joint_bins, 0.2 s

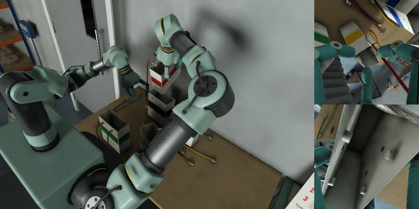R joints 131 16 -103 83 -94 86 -47, 562 2 1340, 42 21 -88, 2 -97 -22, 63, tips 0 -50 146, 30 18 144, -26 23 145. L joints 69 36 -45 109 -131 118 8, 499 108 1140, 12 -49 -87, 93 -24 26, 40, tips 0 28 133, 24 -14 133, -24 -14 133. Torso joints 453. Base. Camera -44 -408 1801, 59 44 -68, 64 -76 6

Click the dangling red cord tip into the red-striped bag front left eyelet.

128 128 128 128 128 128 128 87 128 128 128 128 128 128 128 128 128 128 126 126 128 125 127 129 71 128 128 128 128 128 128 128 128 128 128 128 128 128
